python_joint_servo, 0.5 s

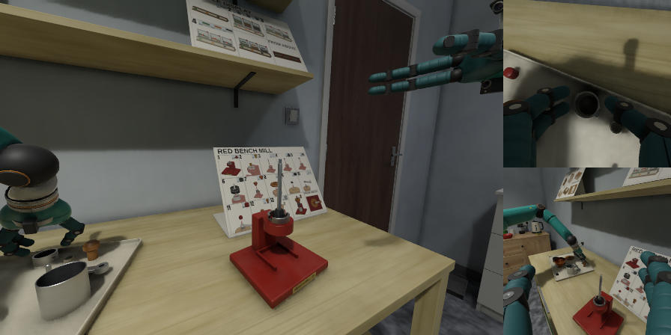R joints 48 45 9 91 121 -83 42, 488 -193 385, 11 99 -7, 99 -10 6, 126, tips 0 -75 146, 12 74 147, -12 74 147. L joints 98 77 -123 95 -120 53 7, 516 516 48, 32 47 -82, 66 -73 -16, 43, tips 0 30 145, 12 -29 146, -12 -29 147. Torso joints 480. Base. Camera 200 9 275, 99 9 -14, 9 -100 0
right.servo_j([0.840, 0.788, 0.157, 1.580, 2.118, -1.441, 0.733])
right.gripper.move(0.126)
right.move_thumb(0.000, -0.075, 0.146)
right.move_index(0.012, 0.074, 0.147)
right.move_middle(-0.012, 0.074, 0.147)
left.servo_j([1.717, 1.344, -2.140, 1.657, -2.097, 0.928, 0.115])
left.gripper.move(0.043)
left.move_thumb(0.000, 0.030, 0.145)
left.move_index(0.012, -0.029, 0.146)
left.move_middle(-0.012, -0.029, 0.147)
torso.move(0.480)
base.move(0.000, 0.000, 0.000)

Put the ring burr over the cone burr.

left.servo_j([1.688, 1.356, -2.145, 1.658, -2.150, 0.864, 0.082])
left.move_thumb(0.000, 0.031, 0.145)
left.move_middle(-0.012, -0.030, 0.147)
